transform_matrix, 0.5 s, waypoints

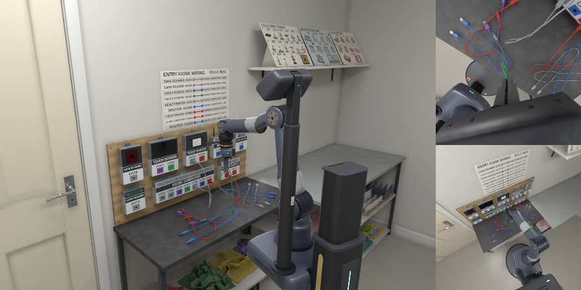R 475 94 272, 0 0 -100, 92 -39 0, 3. Base. Camera -828 842 820, 85 -46 -27, -48 -88 0
matrix: 0.389 0.921 -0.001 0.475 0.921 -0.389 0.000 0.094 0.000 -0.001 -1.000 0.272; gripper: 0.003
base: 0.000 0.000 0.000

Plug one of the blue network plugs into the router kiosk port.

matrix: 0.384 0.922 -0.060 0.481 0.909 -0.388 -0.154 0.043 -0.165 0.005 -0.986 0.153; gripper: 0.000
